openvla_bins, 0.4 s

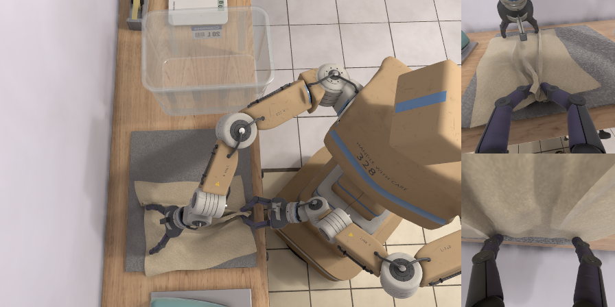R -244 233 1293, -69 32 65, 14 94 -31, 120, tips 0 -69 148, 0 68 149. L 42 186 1297, -88 9 46, 8 -94 33, 0, tips 0 11 145, 0 -6 143. Camera 1328, 0 -32 -95

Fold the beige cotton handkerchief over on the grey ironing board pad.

128 125 128 128 128 127 233 128 125 126 128 134 125 128 128 128 128 128 128 0 128 128 128 128 128 128
